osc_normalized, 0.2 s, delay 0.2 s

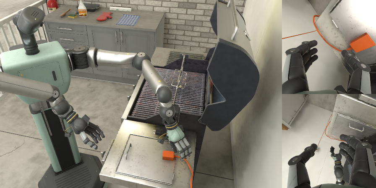R 515 124 211, 61 42 -67, -77 52 -37, 62, tips 0 -42 145, 23 37 147, 0 37 147, -23 37 147. L 718 473 120, 45 9 -89, -89 1 -46, 66, tips 0 44 145, 23 -39 147, 0 -40 147, -23 -39 147. Camera 1251 -64 1056, -68 40 -61, 51 86 -1

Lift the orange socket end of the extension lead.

[0.035, 0.064, -0.085, 0.017, -0.218, 0.275, 0.14, 0.000, 0.036, -0.001, 0.000, -0.008, 0.000, 0.000, -0.008, 0.000, 0.000, -0.008, 0.000, -0.163, -0.058, -0.026, 0.141, 0.163, -0.256, 0.21, 0.000, -0.074, -0.007, 0.000, 0.045, -0.001, 0.000, 0.039, -0.003, 0.000, 0.039, -0.001]
